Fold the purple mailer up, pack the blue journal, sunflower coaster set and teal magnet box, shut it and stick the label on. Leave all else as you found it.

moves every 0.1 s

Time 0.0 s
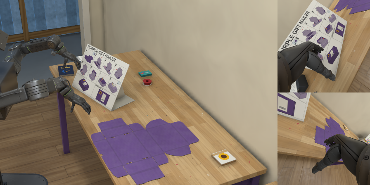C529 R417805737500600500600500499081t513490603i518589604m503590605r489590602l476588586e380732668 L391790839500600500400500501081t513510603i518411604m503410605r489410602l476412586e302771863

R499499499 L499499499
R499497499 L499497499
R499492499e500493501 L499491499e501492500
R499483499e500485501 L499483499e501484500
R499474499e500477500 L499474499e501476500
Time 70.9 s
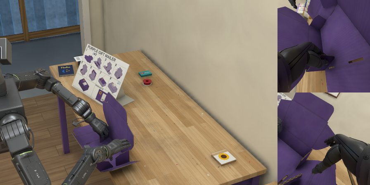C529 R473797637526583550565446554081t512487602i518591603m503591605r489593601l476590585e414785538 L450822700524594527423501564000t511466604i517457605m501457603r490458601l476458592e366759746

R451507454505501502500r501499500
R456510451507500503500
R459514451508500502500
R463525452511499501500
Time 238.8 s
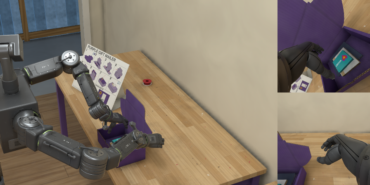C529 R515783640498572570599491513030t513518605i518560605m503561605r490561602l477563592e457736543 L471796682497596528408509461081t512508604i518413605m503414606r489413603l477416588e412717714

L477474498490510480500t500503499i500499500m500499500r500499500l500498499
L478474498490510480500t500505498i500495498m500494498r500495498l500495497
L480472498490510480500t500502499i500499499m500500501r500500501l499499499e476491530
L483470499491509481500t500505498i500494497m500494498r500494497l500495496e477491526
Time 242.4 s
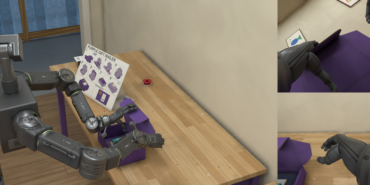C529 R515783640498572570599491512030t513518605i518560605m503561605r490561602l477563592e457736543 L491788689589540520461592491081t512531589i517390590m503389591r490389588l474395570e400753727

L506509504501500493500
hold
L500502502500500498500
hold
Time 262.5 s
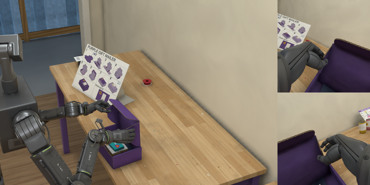C529 R486785661536543583593479470025t513522604i520562606m504557605r490557602l476559592e432792561 L461785706589543485475521406010t514466601i513442605m503445604r489447602l477447592e349798713

R495500514493483498500i495500499m500504500e519483491 L508500487505517505500t499517503i504493500m501494501r501492500l500490500
R497500514494487498500i496497499e517486497 L510500489505513504500t500508502m500499501
Ri498495499 L507499492504508503500i504501499m500502500l501498500
Ri500495500 Li504504500
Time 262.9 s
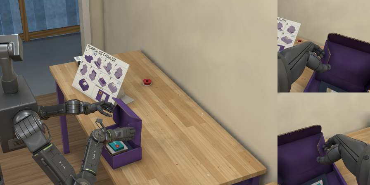C529 R485786665525548584596476485032t513518605i514565605m503560605r490561602l477563592e437787559 L464786703584548475460524411034t513482605i516432605m503439605r490439602l477437592e350795719

Ri499495500 Li504505500
R499499500499499500500i500496500 Li503505500
Ri500496500 Li502505500
Ri501497500
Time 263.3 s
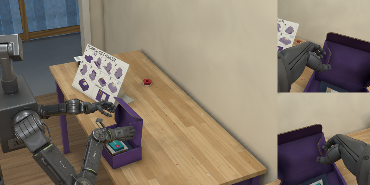C529 R485785665524549584596476487030t513518605i514561605m503561605r490561602l477563592e438787559 L464785703583549474459524412032t513482605i520436605m503439605r490439602l477437592e351794719

Li500504500
Ri501498500
Ri502498500
R499499497499499500500t500496500i502502500m500504500r500504500l500504500 L496500502500501501500t500504499i500498500m500496500r500496500l500497500
R501499487496497500500i502504500 L488499507502503503500t500504500i499497501
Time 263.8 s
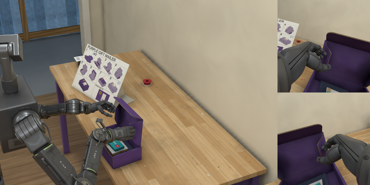C529 R485786665523549584596476487030t513518605i516560605m503561605r490562602l477563592e438786559 L464785703583549474458524412031t513482605i520438605m503439605r490439602l477437592e351794719

R504498477493494499500t500496500i503505500 L481498514504505506500t500504500i499495501r500496500l500496500e484481528
R509498471489490499500t500497500i503505500m500502500r500502500l500502500 L479497521507507508500t500503500i499495500m500498500r500497500l500497500e482472538
R514496469486487499500i503505501 L483496528509510511500i498496500
R521494469481483499500m500501500 L489494535512515514500m500499500r500499500
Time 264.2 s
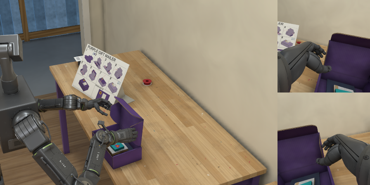C529 R487785658517557581597474498040t513513605i519566605m503565605r490565602l477567592e441778550 L458785708578556471451525417041t513487605i518432605m503435605r490434602l477432592e345787729

R527491469477479499500i500502500 L495491542514520518500
R534487471473475499500i499499500 L498488546516525521500i500501500
R537485477472473499500i498498500 L501485543517527523500i500503499
R536483489473472500500 L508483532516528522500
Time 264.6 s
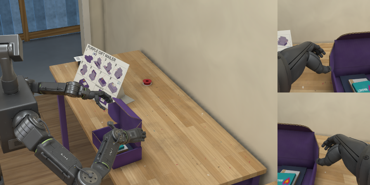C529 R495784650500576565593476528041t513513605i519567606m503566605r490566602l477567592e450759542 L457784720556575466428524435041t513487604i517432606m503435605r490434602l477432592e344768745

R532483508475471500500 L520483517514529521500i500502500
R528484532477469501500 L540485503512531520500
R521486545481470501500 L549487493510530517500
R512490538487478501500 L539490491506522511500
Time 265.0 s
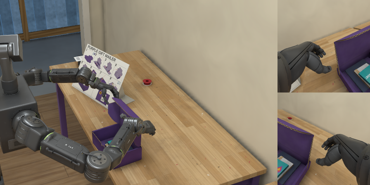C529 R505781655483590541579487559040t513513605i518566606m503566605r490566602l477567592e461748555 L465780724527589464408513463040t513487604i517434605m503435605r490434602l477432592e359757748

R504493523 L522493492
hold
L500497496
hold
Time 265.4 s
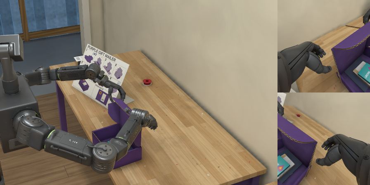C529 R505779660479592534572491568040t513513605i518566606m503566605r490566602l477567592e464746562 L470779722518591464404509474040t513487604i517434605m503435605r490434602l477432592e367755747

hold
R490500509498495500500 L500500486502504502500
R480500517496490500500 L498500473504508503500
R471499520496488499500 L497499464505511503500
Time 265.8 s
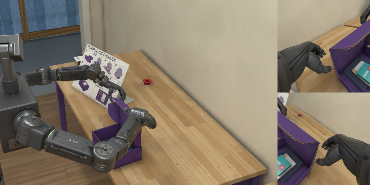C529 R503779662478592531570493571040t513513605i518566606m503566605r490566602l477567592e465746564 L471779720516592465403508477040t513487604i517434605m503435605r490434602l477432592e368756747

R469500516497489497500e502498507 L495500464505510501500
R469502507501492493500 L491501470504508496500
R470503498505496489500t502501500 L485503476505504491500
R470505491510499484500 L478505481506501485500
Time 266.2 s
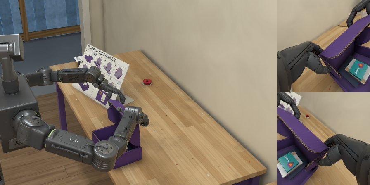C529 R495780665481594529562489578040t511513604i518566606m503566605r490566602l477567592e464746563 L469780710515594468402511486041t511488604i517434605m503435605r490434602l477432592e369757746

R470507487513501482500t503501500 L474506484508499480500t502499500
R470510485514501480500 L472509485508499478500
R471513484514501480500t503500500 L472512485509498478500t503499500
R472516484514502481500t503500500 L472515486509498478500
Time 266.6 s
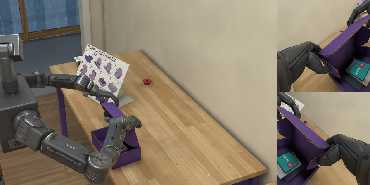C529 R488782662498592540559469574040t512513604i518566606m503566605r490566602l477567592e459752552 L463782706532592476405530486041t512487604i517433606m503435605r490434602l477432592e358762747

R474518484514502481500 L472517487509498478500
R475521483514503481500i500498499 L473520488509497478500
R477524483514504480500 L473523490509496478500i500502499e458534481
R479526484514504480500 L474526491508496478500
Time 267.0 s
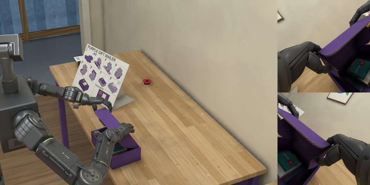C529 R480788657519582555552445565041t513513604i518567605m503566605r490566602l477567592e448763543 L455787703555582488417554488040t513487604i517434605m503435605r490434602l477432592e346771743

R481527485514505481500i500497500 L476527492508496478500t502499501
R483528487516505481500 L479527492508495477500
R485528488516505481500i500497500 L481528493508495475500
R488528488515505482500 L484526494507495476500t501500500i501502500
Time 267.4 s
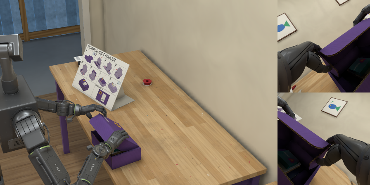C529 R476794654534568565542427554040t513513604i518566605m503566605r490566602l477567592e429782541 L450793700572570496430571490040t513486605i517434605m503435605r490434602l477432592e332784730

R491527488512506485500 L485526496506495479500i501502501e459557396
R494523489508505490500i500497500 L488523498505496487500e471543405
L491519500503497493500e482527428
R499508495 Le492512462
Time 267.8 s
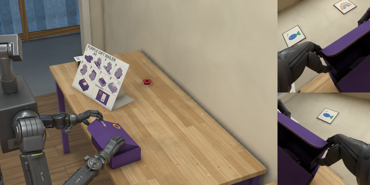C529 R474800651546552572532415542040t513513604i518566605m503566605r490566602l477567592e404798549 L446799699585552503448585493040t513487605i519434606m503435605r490434602l477432592e323799703

R501500500499501501500 L500504500500499500500i499502500e500501498
R503489504495498506500 L504495500498501505500e511481550
R505481507490495510500t501501500e588445459 L508489502496504511500t500501499e523464584
R509477506486493515500i499499500e606423459 L510484505495506518500e534446601
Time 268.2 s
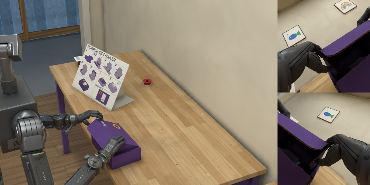C529 R474798653543556571534417545041t513511604i518564605m503566605r490566602l477567592e413793545 L447798699584553502447584492040t513486605i517434606m503435605r490434602l477432592e325796711

R512478502484494517500t501503500e599415470 L510481508494507523500i500502499e540435596
R514484495487496516500i500502500 L506475511495508525500
R514490490491498514500 L501468512496508525500
R513495484497503512500t501503500 L496457511496507524500t501500501
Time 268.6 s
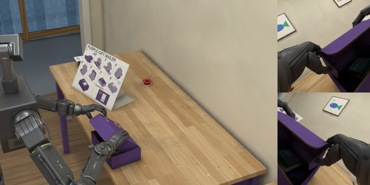C529 R477793653529571564544431558040t513513604i517566605m503566605r490566602l477567592e439772539 L450792701570571492428569492041t512488604i517435605m503435605r490434602l477432592e336776738

R512499480500507511500t500502500 L494448506497505522500t501502501i500497500m500497500r500497500l500497500
R510502480503511511500 L498444490497501520500
R507504483504513510500t499499500 L502446471498499517500t500502500i500496500m500497500
R504507489504513510500 L508461456500498513500t500502500i500496500m500497500r500498500l500498500
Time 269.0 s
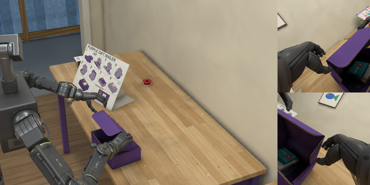C529 R481793648526574562557436552038t513515604i518566605m503566605r490566602l477567592e438769536 L449777700553584487415552491045t513490605i517433605m503432605r490431602l477429592e345760748

R502509495504513509500 L513477449502499509500r500498500l500498500e567511486
R500513499504512509500 L519491445502499506500t501502500i500497500m500497500r500497500l500497500e570518475
R498516503505512508500 L525497441502499504500t502502500i500497500m500497500r500497500e572520468
R497520508505512508500 L532502437t504499500
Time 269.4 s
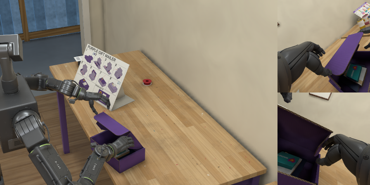C529 R482797647527574562569441541040t513514604i517566605m503566605r490566602l477567592e435773537 L454772685545588489411545491055t509496604i517429605m503429605r490428602l477426592e366764743

R497521511505512507500 L535504437t505498500
R497516509503509505500i501500500 L527504451t506496500
L516502470t506495500
Lt504494500
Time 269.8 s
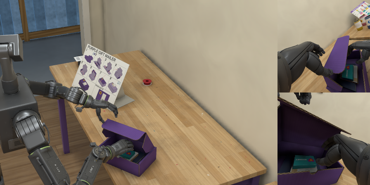C529 R481802649528573562577444531039t513514604i518565605m503565605r490566602l477567592e431781542 L464773670544589490410543491057t513497604i518427605m503427605r490427602l477426592e383769732

hold
Lt501496501
L500500500500500500500
hold
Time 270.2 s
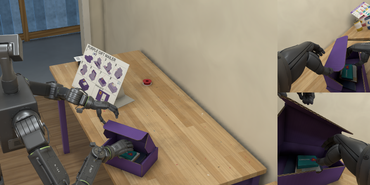C529 R481802649528573562577444531039t513514604i518565605m503565605r490566602l477567592e431782542 L464773669545589490411544491054t514494604i518427605m503427605r490427602l477426592e384770731

hold
Lt500497500
L499500500t499497500
hold
R500500500 L500500501
L500500501t499498500
Lt498498500
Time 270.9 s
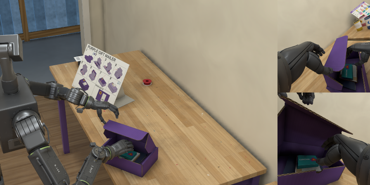C529 R481803649528573562577444531039t513514604i518565605m503565605r490566602l477567592e431782542 L464773669544589490410543491053t514493605i518427605m503427605r490427602l477426592e384770731

hold
hold
R504499480499497501500 L485496513498497505500t499498500i500502500r500504500l500504500e492491512
R509499461498494501500 L471492526495495510500t500492499i500505500m500502500r500506500l500506500e484476527
R518499449496491502500 L462492534493492514500t501484498i500510500m500505500r500503500l500503500e478463537
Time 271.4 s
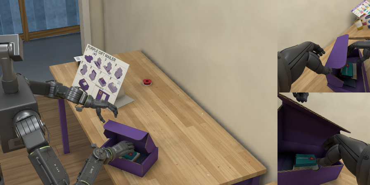C529 R483803645527574562576445533039t513514604i518565605m503565605r490566602l477567592e431778538 L462772672541590489409540488050t512490605i517429605m503428605r490430602l477430592e382768734

R525499449494488503500 L461495533491491515500t501482497i500511499m500507499r500502500l500501499e475459538
R536500456492487504500 L465506530490489514500t500502500i500501500m500504500r500501500e474464531
R546500462491486505500 L471517526490488513500t499508501i500498500m500503500r500502500l500502500e474473525
R550499469491487505500 L476527521491487511500m500501501l500501500e477481518
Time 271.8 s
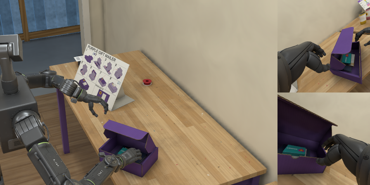C529 R490803633517578560573449545039t513514604i518565605m503565605r490566602l477567592e437762530 L451772680531594484406527477033t513480603i517436605m503433605r490432602l477431591e374757744

R548497476492488504500 L482531516492488509500e481487514
R544497481492489502500 L485534512493489507500e486491509
R542498486492489501500 L488537510493489506500e489496506
R543504499491485501500 L492546506491487507500e493508500
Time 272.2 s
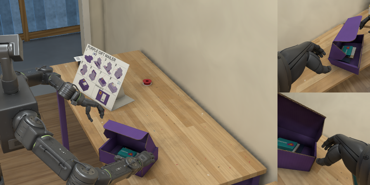C529 R506804626505584554567457560039t513514604i518565605m503565605r490566602l477567592e449746534 L445783685524595479409515462040t512487604i518434605m503434605r490434602l477432592e369754747

R544511515490481500500 L497557502490485507500e497521493
R543519531489479499500 L502567496489484507500e501532486
R537526540490480498500 L506571492490485506500e503538482
R522531537493485498500 L508566490492489504500e505535480
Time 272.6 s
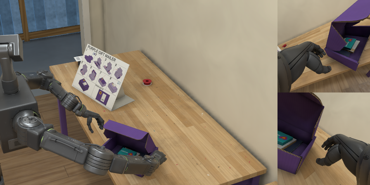C529 R518809633495589546553463577039t513514604i518565605m503565605r490566602l477567592e462740554 L446802684521594472415504447040t512487604i518434605m503434605r490434602l477432592e369761744

R507533529 L508557490
R492533520 L509544491
R484529514499499500500 L509532491
R482520510499500500500 L510520492
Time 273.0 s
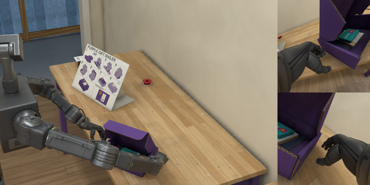C529 R520818640492590543546465582039t513514604i518565605m503565605r490566602l477567592e465747565 L448817682521593469418500442040t512487604i518434605m503434605r490434602l477432592e370769739

R484511508 L511510493
R486505507 L511504494
R489501506 L510500494
R492500504
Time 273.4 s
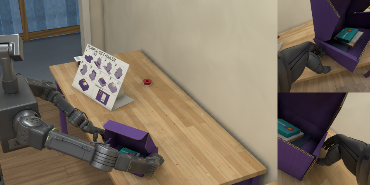C529 R515822643492590542546466582039t513514604i518565605m503565605r490566602l477567592e464748565 L452820679521593469418500442040t512487604i518434605m503434605r490434602l477432592e373771736

hold
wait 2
Li501499501
R497499501 L500500499
R496499502500500500500 L501500500500501500500
